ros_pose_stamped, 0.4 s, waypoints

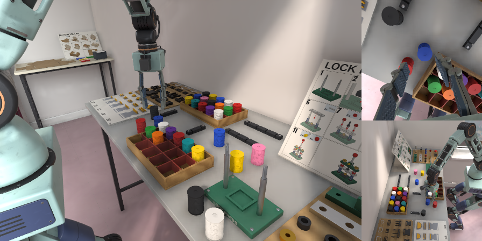R 418 283 894, 0 -1 -100, 78 -63 0, 56. Base. Camera 168 -449 1184, 39 81 -43, 89 -46 -5
pose: {position: {x: 0.4185, y: 0.2834, z: 0.8942}, orientation: {x: 0.902, y: 0.432, z: -0.003, w: 0.002}}
gripper: {position: 0.0563}
base: {forward: 0.0000, left: 0.0000, turn_left: 0.000}

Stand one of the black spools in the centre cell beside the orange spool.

pose: {position: {x: 0.4525, y: 0.3876, z: 0.8730}, orientation: {x: 0.902, y: 0.433, z: 0.000, w: 0.000}}
base: {forward: -0.0001, left: 0.0001, turn_left: 0.000}
